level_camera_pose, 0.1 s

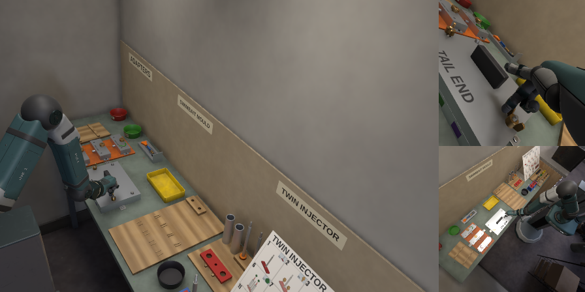R -326 1015 1057, 7 95 30, 44 -30 85, 0, tips 53 87 90, 17 49 125, 6 44 75. Base. Camera 1069, 7 57 82, 99 -12 0
R419754514507595530544470585000t500500500i500500500m500500500 B500500500

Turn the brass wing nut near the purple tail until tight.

R423754515508595529546470584000t477459489i495498498m500500501
